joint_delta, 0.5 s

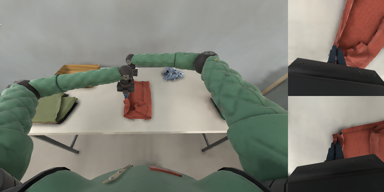R joints 85 13 -100 78 90 -72 65, 850 124 840, 0 11 -99, 0 -99 -11, 4. L joints 71 44 -82 124 74 -99 79, 607 131 889, 0 10 -99, 0 -99 -10, 4. Torso joints 666. Base. Head 0 48. Camera 144 3 1422, 66 0 -75, 0 -100 0

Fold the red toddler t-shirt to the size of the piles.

R496520502515505532492502 L520451466482499464549501 T502 B500500500 E500500
